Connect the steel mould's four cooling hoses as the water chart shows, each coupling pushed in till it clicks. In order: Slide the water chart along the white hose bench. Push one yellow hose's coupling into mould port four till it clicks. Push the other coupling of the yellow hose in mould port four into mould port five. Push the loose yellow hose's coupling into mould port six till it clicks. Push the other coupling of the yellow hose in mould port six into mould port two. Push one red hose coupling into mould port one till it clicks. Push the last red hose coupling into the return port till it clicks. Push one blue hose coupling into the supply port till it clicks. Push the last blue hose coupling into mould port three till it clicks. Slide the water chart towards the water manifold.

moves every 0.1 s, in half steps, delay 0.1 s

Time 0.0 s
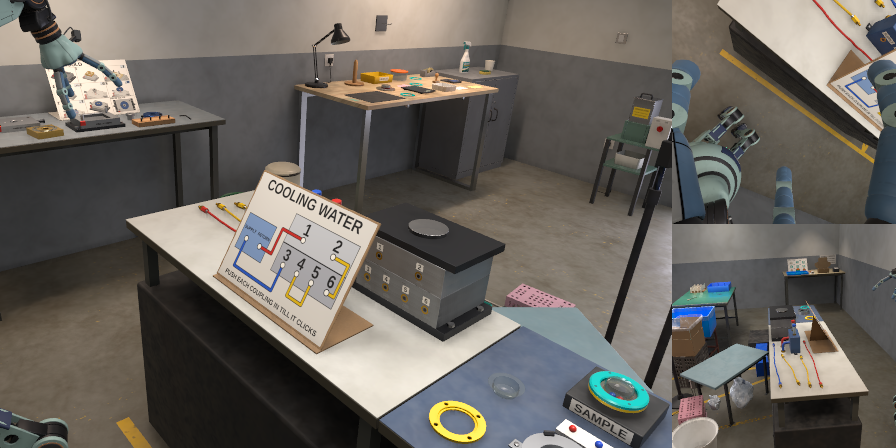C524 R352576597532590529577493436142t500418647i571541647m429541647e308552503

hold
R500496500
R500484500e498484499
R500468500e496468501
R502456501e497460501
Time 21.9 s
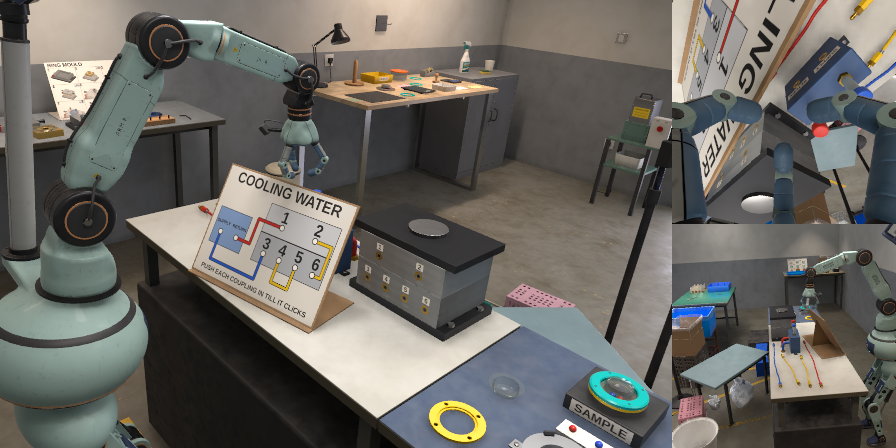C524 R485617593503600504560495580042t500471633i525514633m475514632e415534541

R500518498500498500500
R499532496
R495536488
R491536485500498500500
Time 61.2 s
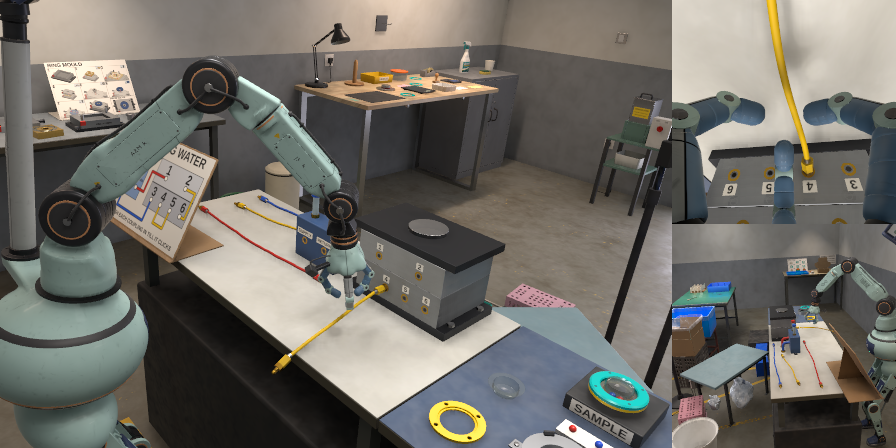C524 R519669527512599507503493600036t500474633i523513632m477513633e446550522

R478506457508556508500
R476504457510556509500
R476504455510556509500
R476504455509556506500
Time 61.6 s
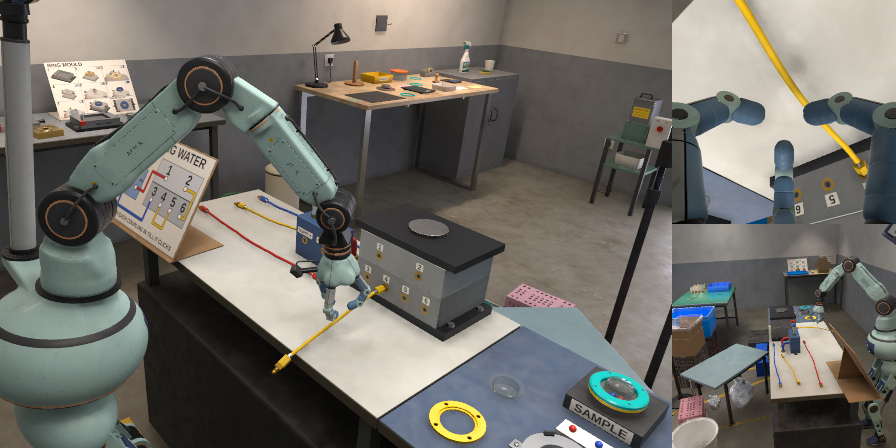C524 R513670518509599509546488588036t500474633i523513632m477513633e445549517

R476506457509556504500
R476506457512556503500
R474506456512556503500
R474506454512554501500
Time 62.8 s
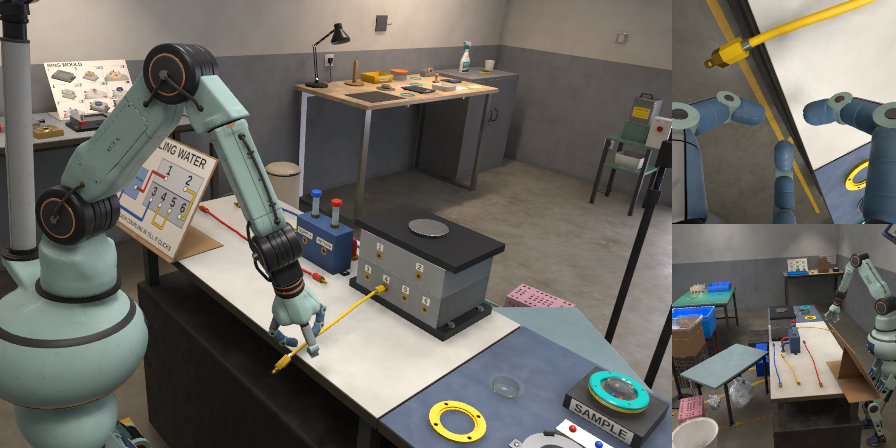C524 R497673489528595515594476477036t500474633i523513632m477513633e436542501

R487504478503530495500
R491502485501520496500
R496500493500510498500
hold
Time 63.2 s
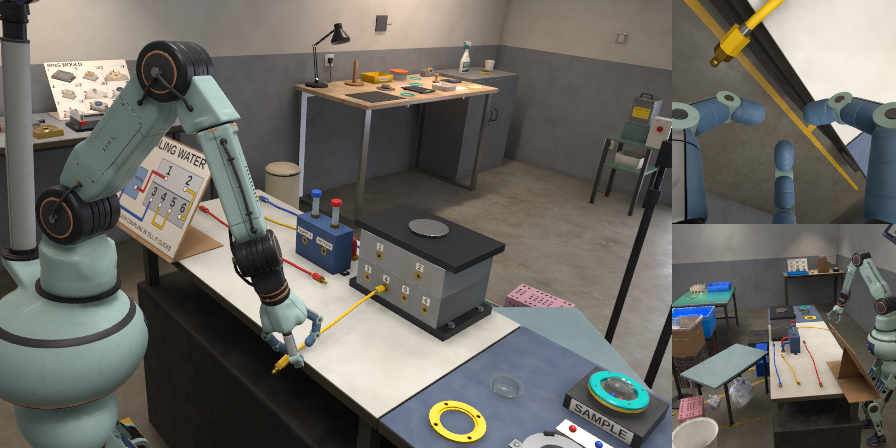C524 R495674484534593511587473458036t500474633i523513632m477513633e435542500

hold
R495508513501506502500
R489518526505514505500
R483526541507522506500
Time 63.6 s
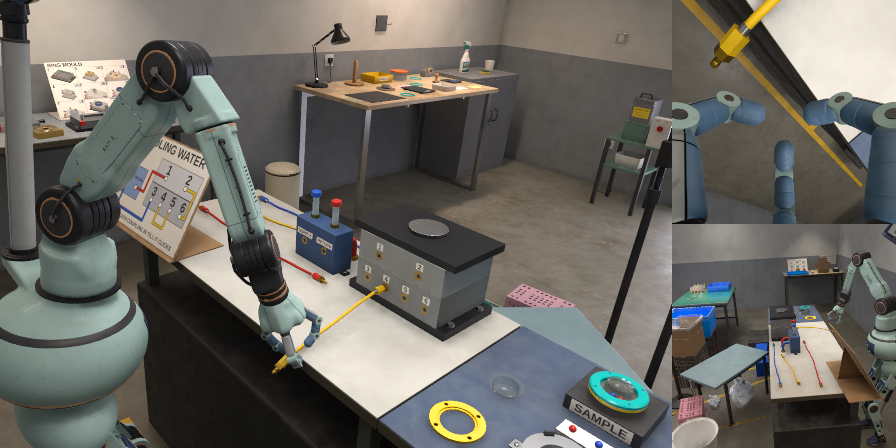C524 R494675486533594511585475454036t500474633i523513632m477513633e436542501

R481532551509528506500
R478536554510530509500
R479536550511528507500
R491534535505520503500
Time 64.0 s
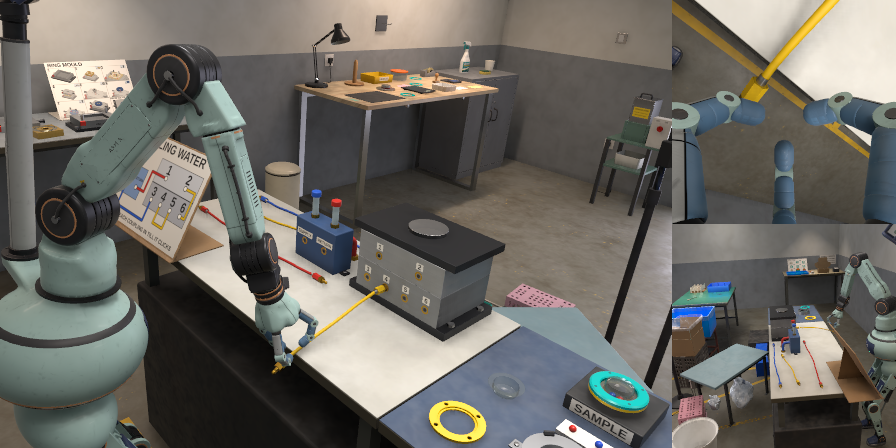C524 R490682497531595511575483436036t500474633i523513632m477513633e440545506

R503532519503510503500
R510530509
R512524503
R508514500
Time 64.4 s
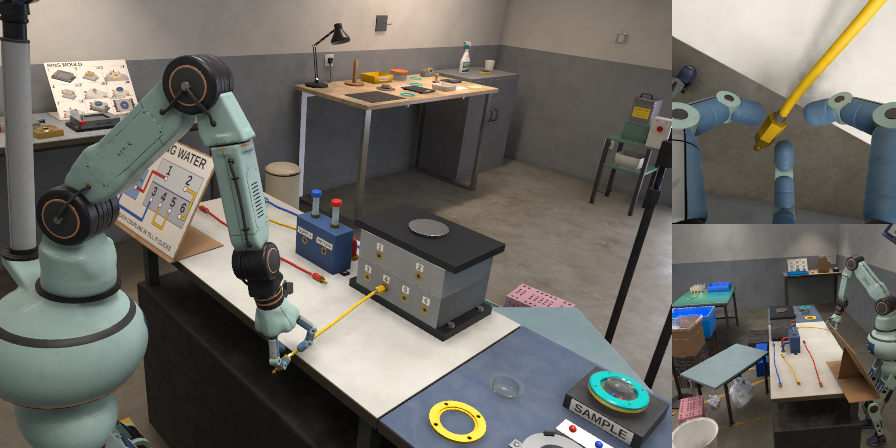C524 R491689501530595511570486430036t500474633i523513632m477513633e445549507

hold
hold
hold
R502500499t500505500i496498500m504497500
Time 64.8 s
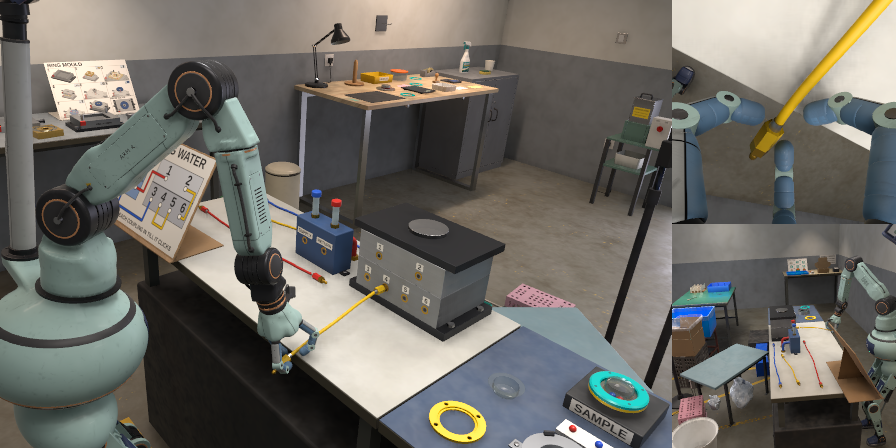C524 R492690501530595511570486430036t500474633i523513632m477513633e445550507

hold
R502500499i496498500m504498500
Rt500503500i496498500m504498500
Rt500503500i496498500m504498500
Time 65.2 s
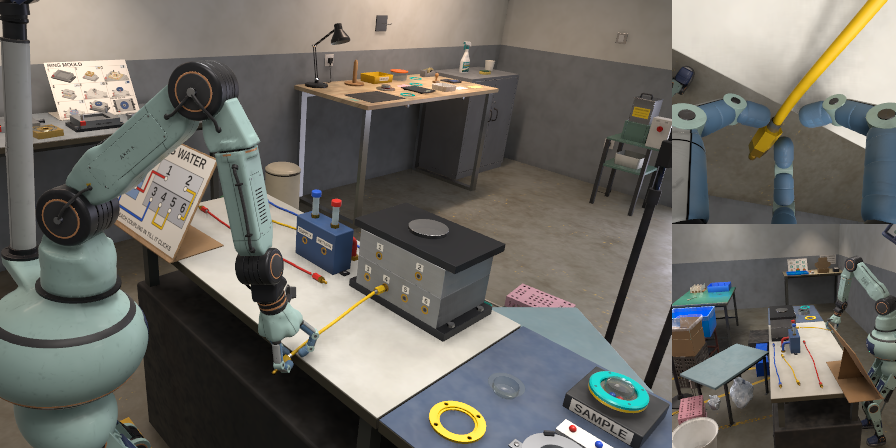C524 R492690501530595511570486430025t500480633i518510632m483510633e446550507

Rt500503500i496498500m504498500
Rt500499500i496498501m504497500
Ri496498501m504497500
Ri496498500m504497499
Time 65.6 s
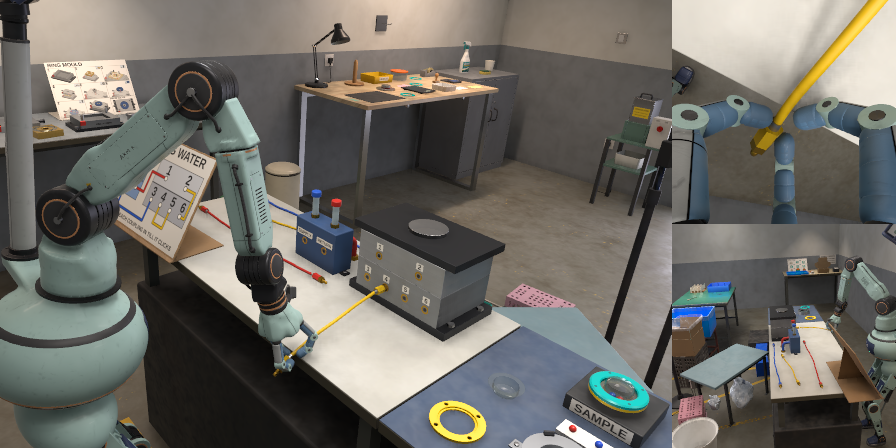C524 R492690501530595511570486430019t500480633i514508633m486508633e446550507

Ri496497500m500500499
Ri495497500m499501500
hold
Ri495497500
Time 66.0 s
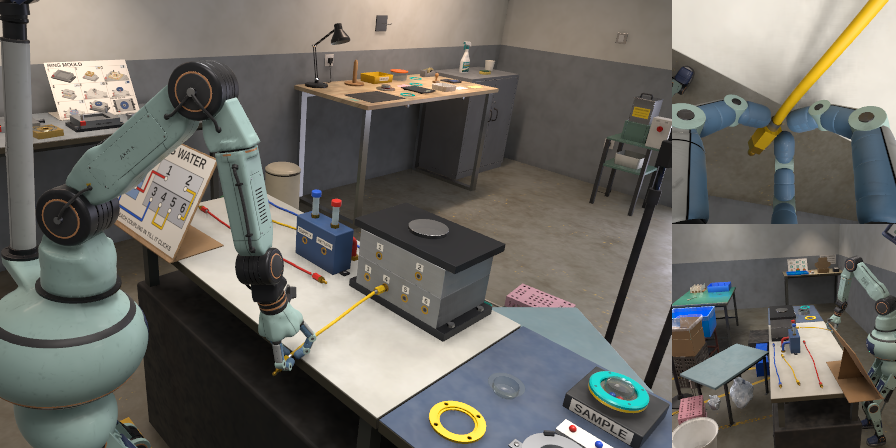C524 R492690501530595511570486430015t500479633i509505633m487508632e446550507

Ri495497500
Rt500505498i495497496m505497497
Rt500512494i488493489m513492491
Rt500512494i489493489m513492491
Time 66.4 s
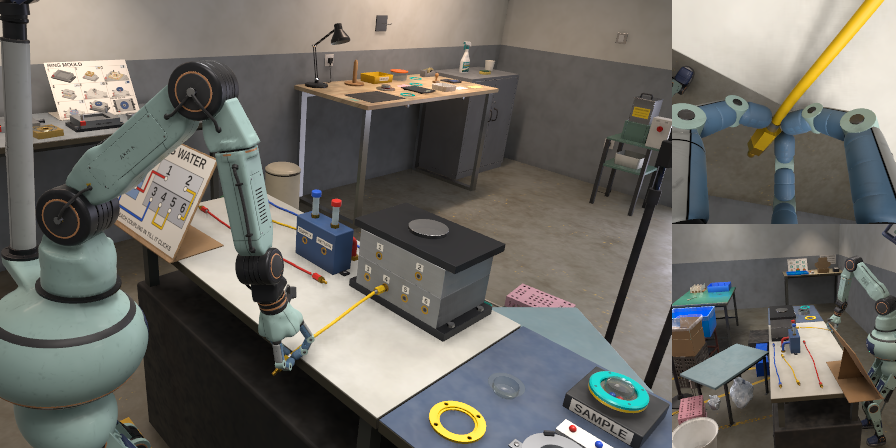C524 R492690501530595511570486430008t500482632i504503631m491507631e446550507

Rt500513493i488492489m512491491
Rt500514491i485491485m513490489
Rt500515490i483490484m514489488
Rt500516490
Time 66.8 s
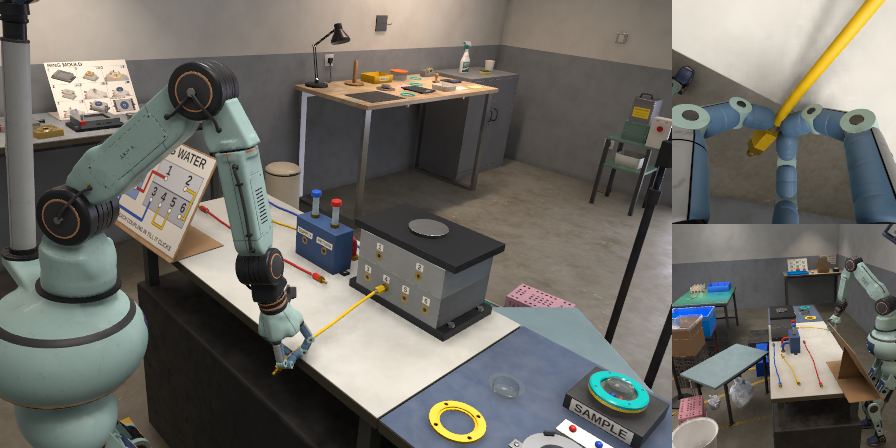C524 R492690501530595511570486430005t500483632i504503631m494507630e446550507

Ri482489483m514489487
Rt500517490m515488486
Rt500517489i481488482m515488485
Rt500518488i480488480m516487484
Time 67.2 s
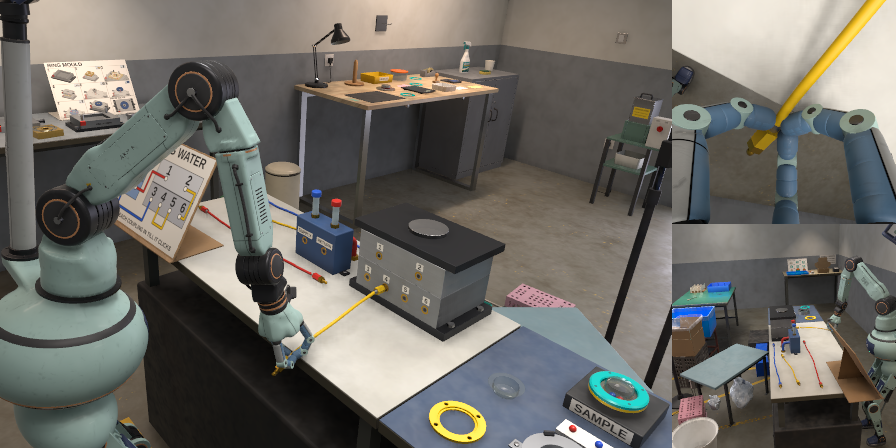C524 R492690501530595511570486430005t500484633i504503632m494507631e446550507

R500492500m517487483
R500482500t500518487i479487479
R500474500500494502500t500519487i479487478m518486482
R504468501500488502500t500519486i478486477m518486481
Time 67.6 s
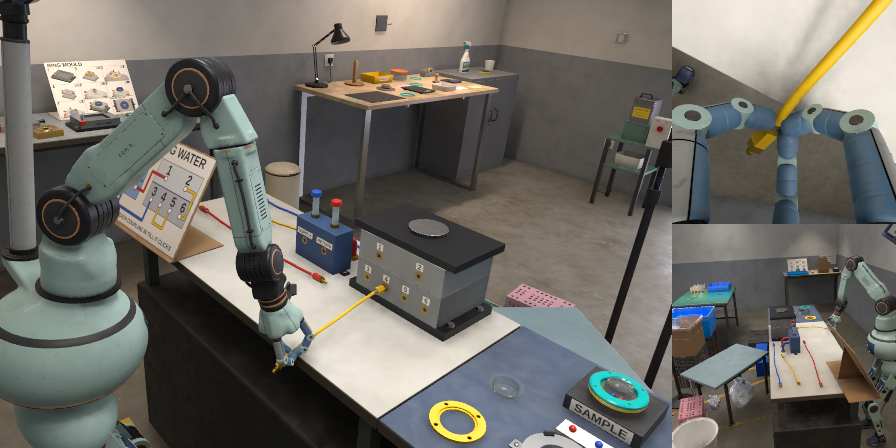C524 R492686501529595512573486433005t500484633i504504632m494507631e443548507

R518468502500480502500
R532472502497470503500
R550480504497456505500t500520485i477486476m519485479
R562484507495448505500m519486480
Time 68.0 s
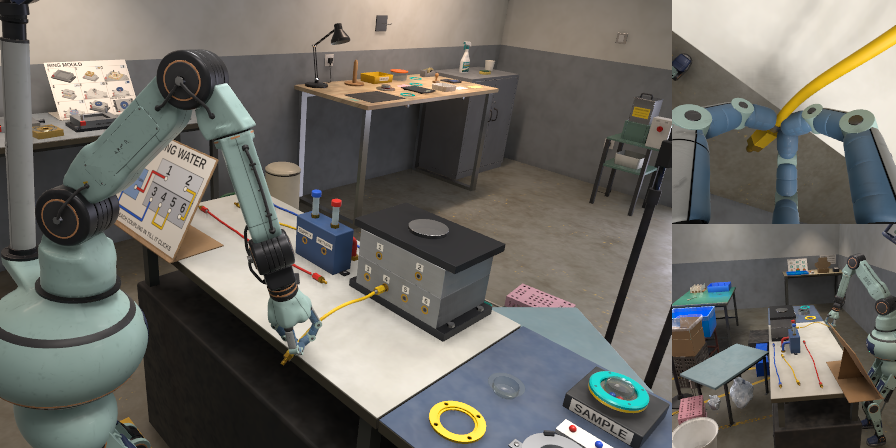C524 R498681502523596516586487450004t500484633i504503632m494507631e442547507

R568486507492444506500t500518487i479487479m517487482
R569484505492442506500t500519487
R571484505493442504500t500521485i477486476m519486479
R570484507491442502500t500522483i476485473m521485476
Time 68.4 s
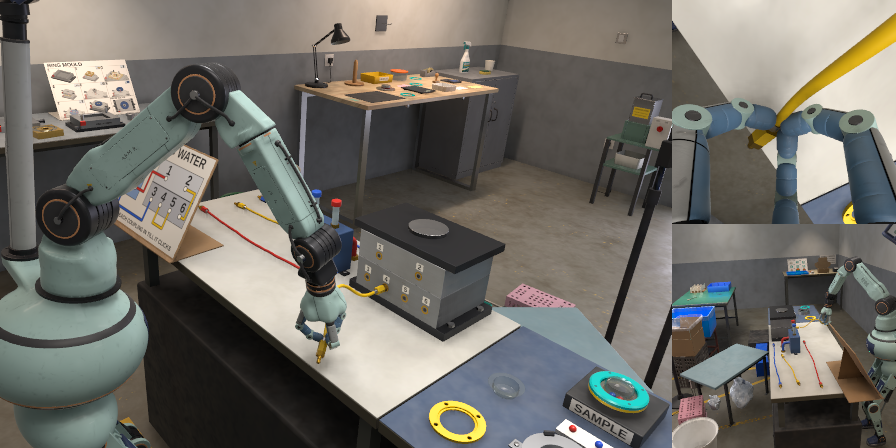C524 R513677503512598518599490492004t500484633i504504632m494507631e449553507

R570484509491442502500
R568486509492442500500
R563488512492442500500
R556490516490442498500
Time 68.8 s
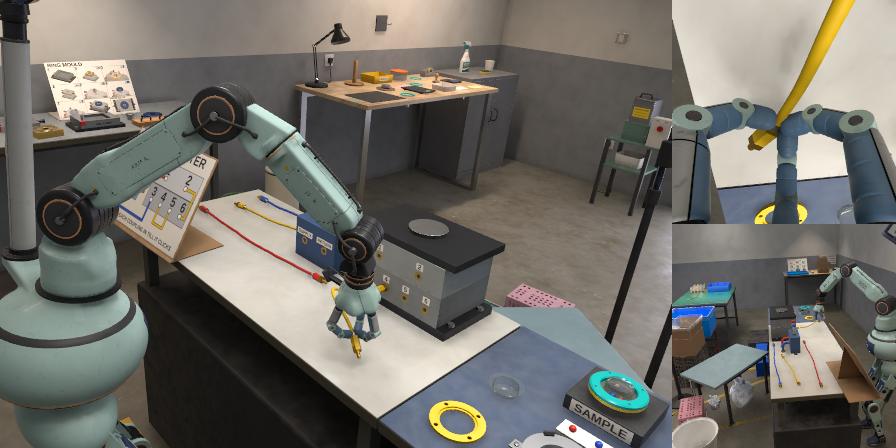C524 R527674504503599515592492537004t500484633i504504632m494507631e456562508

R548492520491442496500
R539494524491440496500
R528498528491440496500
R521500532491442494500
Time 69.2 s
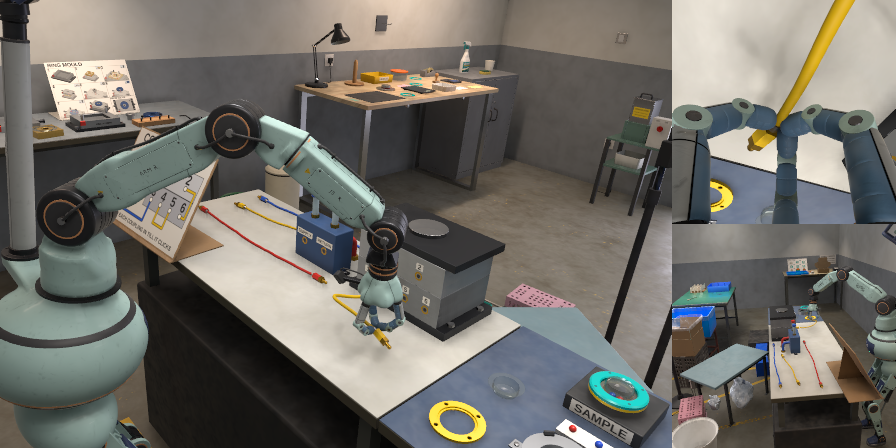C524 R537673510500600508561494579004t500484633i504503632m494506631e460569512

R512502536493442494500
R505504538493442494500i476485473
R502506540494442492500
R502506542496440491500
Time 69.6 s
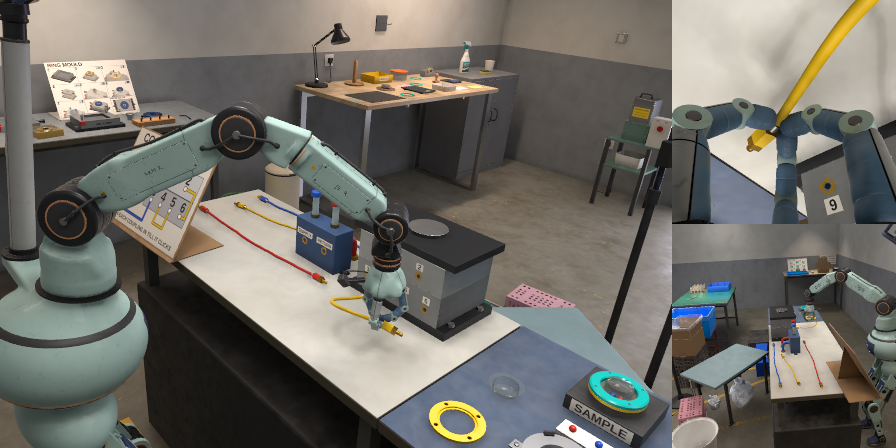C524 R538673517503600504526495597004t500484633i504503632m494506631e461569517

R500508541496440491500
R500508539496440491500
R500506539499440489500
R500504539501442490500
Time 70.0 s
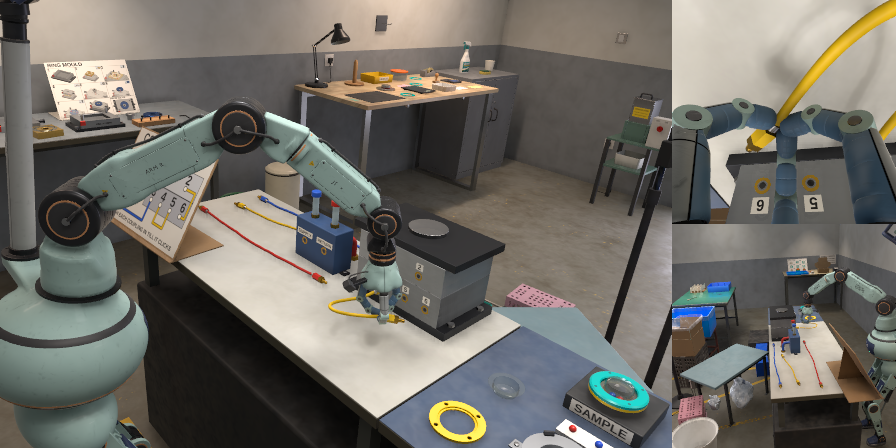C524 R538675526508600504479497598003t500484634i503503632m494506631e459568522

R501506537501442490500t500522482
R501506537500444492500
R505506530502454492500
R509506523503462495500
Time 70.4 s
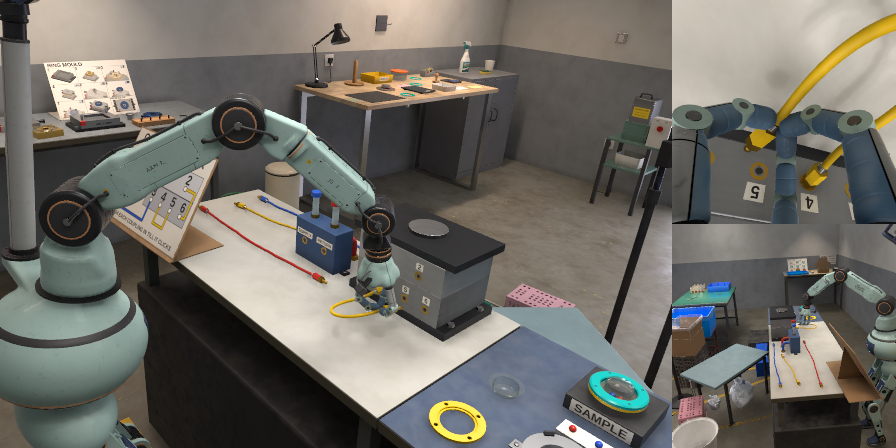C524 R539676534512599509442500581003t500484634i503503632m494506631e459568524

R511504515503470497500
R510504511501480496500
R507502506501490496500
hold
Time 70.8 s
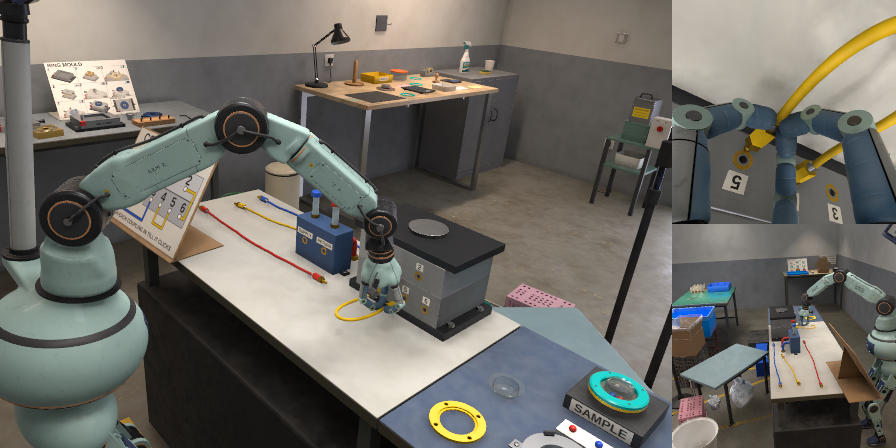C524 R541677536513598512429500570003t500484634i503503632m494506631e460570525

hold
Rt500521484i477486476m520486479
R500498500500500500500t500518487i481488482m517488484
R504494499503492497500t500517488i482488483m516489485
R507490498505486495500t500518487
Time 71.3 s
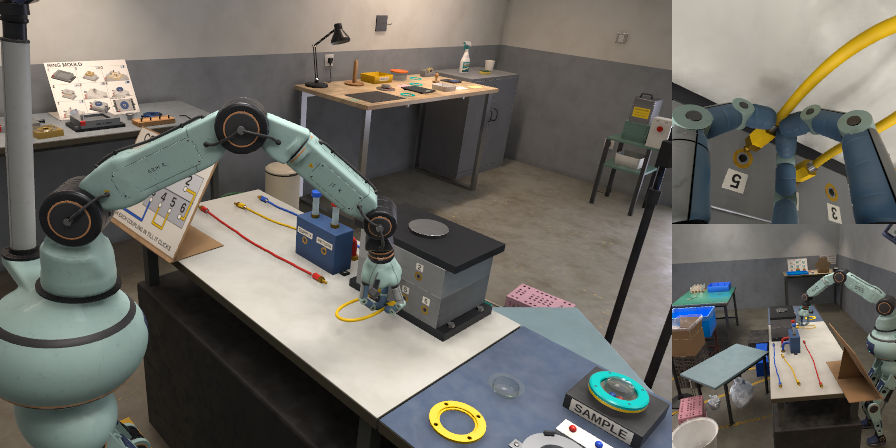C524 R541677536513598513428500570003t500484634i503503632m494506632e460569524

R505492497503490497500t500519486i480488480m517488483
Rt500521484i478487477m519487480
R500500500500500498500t500520485i479487478m519487481
Rt500518487i481488482m516489484
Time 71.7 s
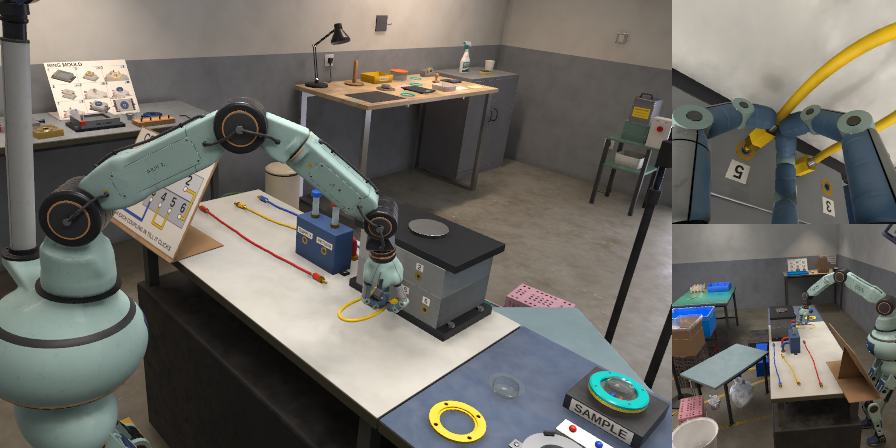C524 R542676536515598516424501565003t500484634i503503632m494506632e460569523

hold
R500500502
R503500505500498502500
R506502510500496502500
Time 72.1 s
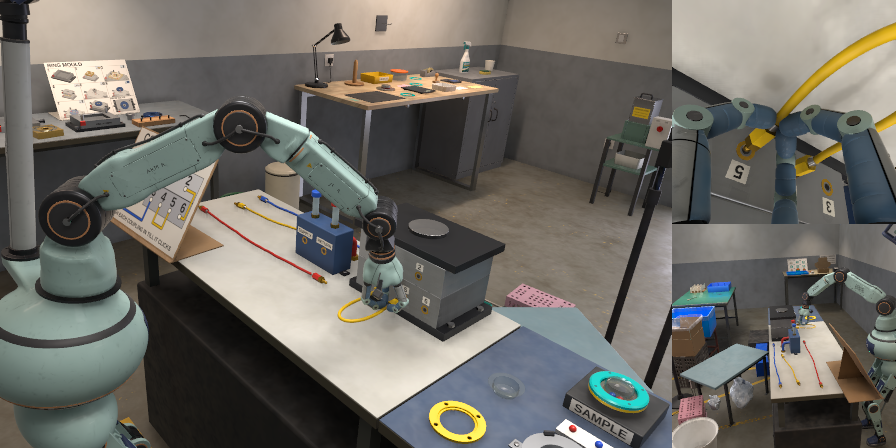C524 R542676536515598516424501565003t500484634i503503632m494506632e460569523

R506504510
R506504510
R506502508
R506502508
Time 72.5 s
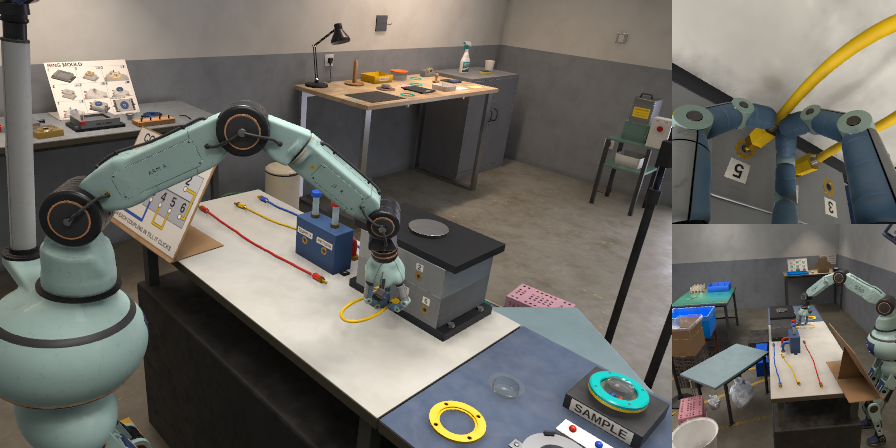C524 R544676538514598516423500564003t500484635i503503632m494506632e461571524

Rt500519486i480488480m518488483
R505500505t500521484i478486477m520487480
Rt500522482i477485474m521486477
Rt500523481i476485472m522485475
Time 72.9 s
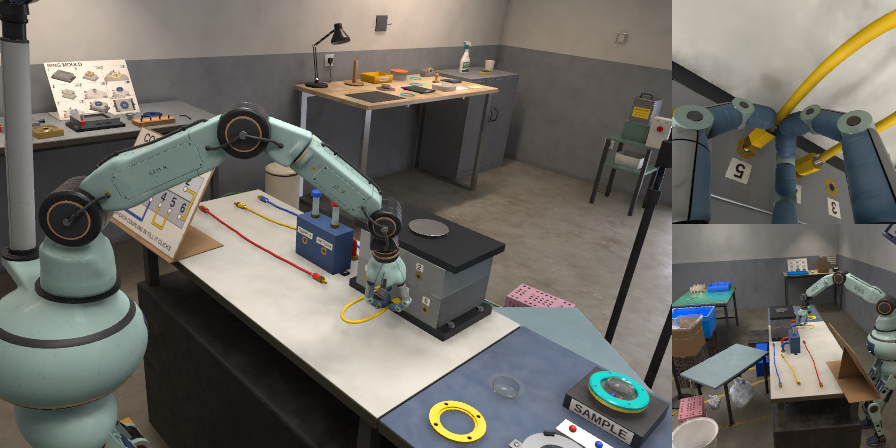C524 R544677539514598516423500564003t500484634i503503632m494506632e461572524

hold
R507498506497498503500
R512496509497496505500
R515498514497496503500
R515500514
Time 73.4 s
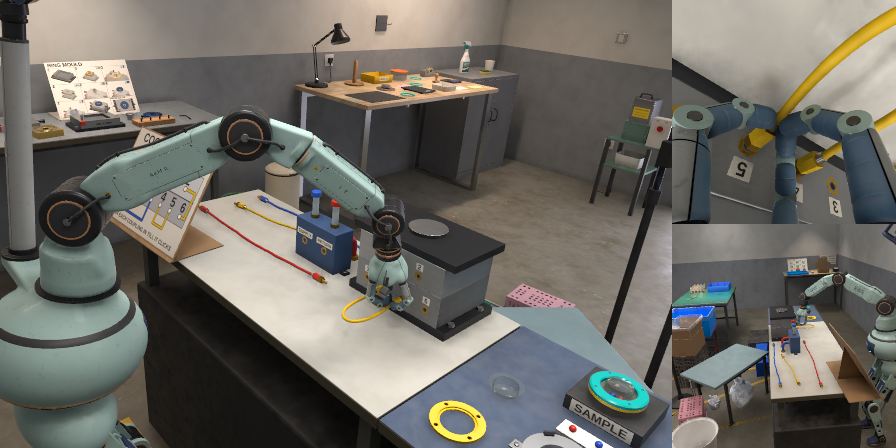C524 R545676539511598515422499563003t500484634i503503632m494506632e463575525

R518498517
R520500519
R516502518
hold
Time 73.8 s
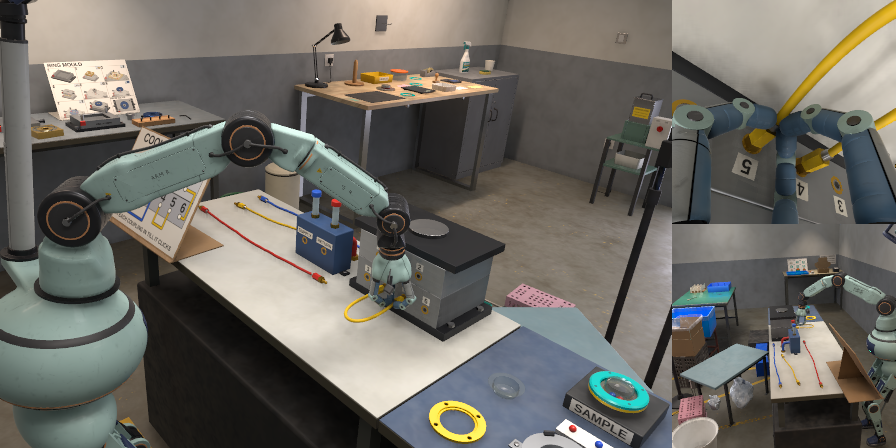C524 R547676540510598514422499562003t500484634i504503632m494506632e463577526

R510500511
R505500505
R500500502
R498500500
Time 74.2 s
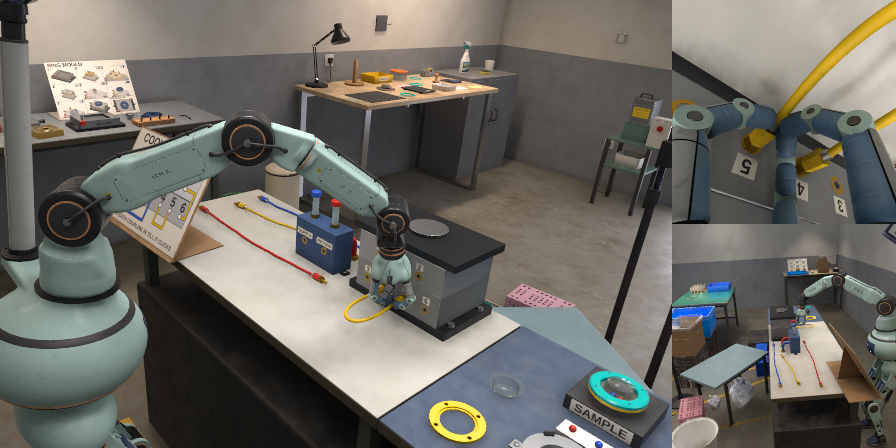C524 R546676540511598514422500562003t500484634i503503632m494505632e463575525

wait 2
Rt500521484i479487477m520487479
Rt500509493i493495490m507494491
R498500500t500496498i512506499m490504499
R497500497t500490500i519510501m484507501
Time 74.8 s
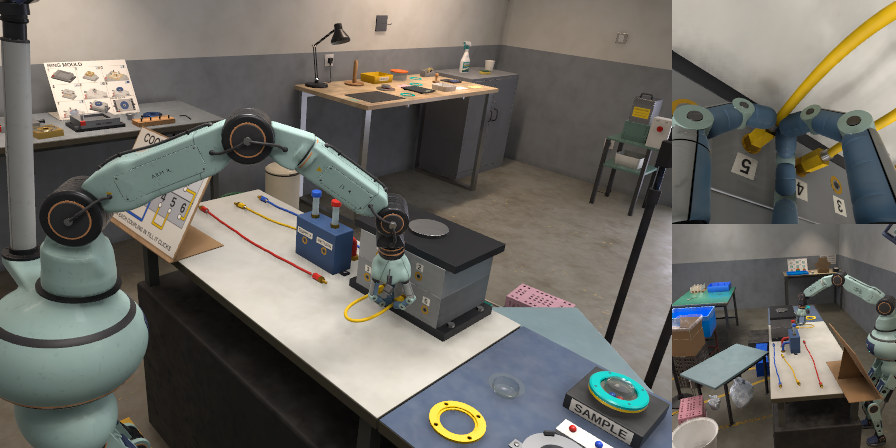C524 R546676540511598514422500562004t500484634i503503631m493506631e463575525

R493498494t500489500i522511502m485507503
R493492494t500492500i513507502m487506503
R490482491t500498498i504502500m490504501
R485472486t500501499m496502500
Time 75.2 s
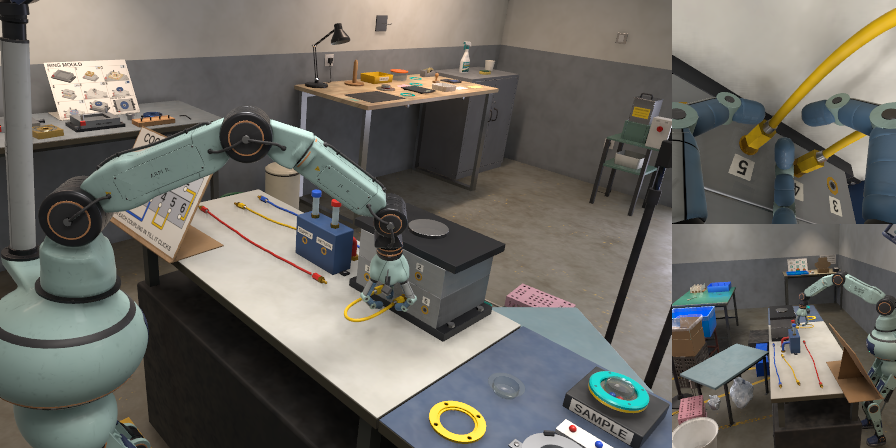C524 R545675539511598514422500562038t500473633i523514633m477513633e461572525

R480462481500504502500i499499500m501500500
R479452478500510502500m503499500
R480432491500520502500
R480412507501530504500
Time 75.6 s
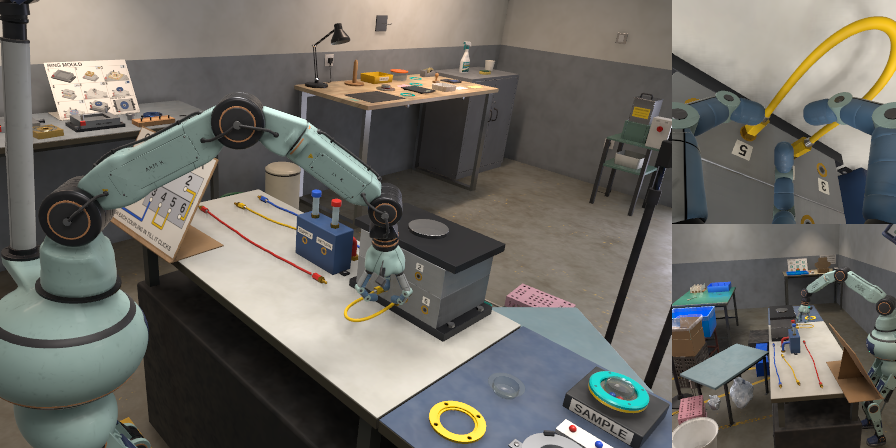C524 R540663535512598513427499568037t500474633i523513633m477513633e456563523

R483402518501534504500
R486398523499536504500
R484400531500540506500
R481406541500542506500
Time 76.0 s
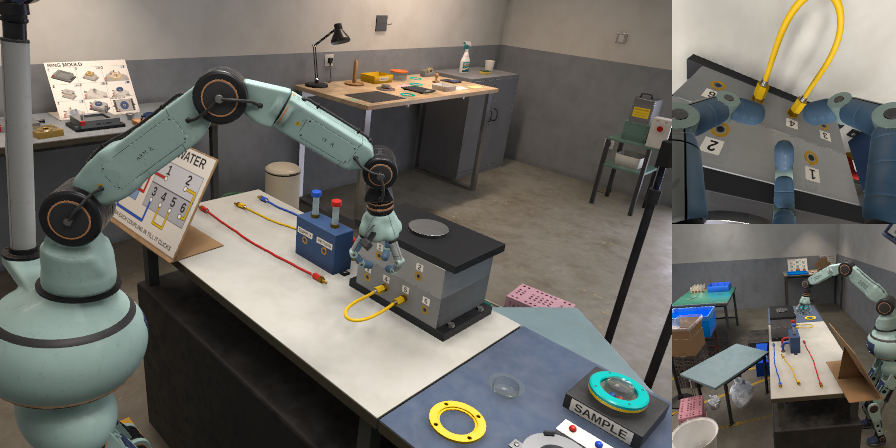C524 R537644539512599511446498584036t500474633i522513633m477513633e447552526

R478420556500542506500
R474436572503544505500
R470456585503546505500
R468476593503544505500
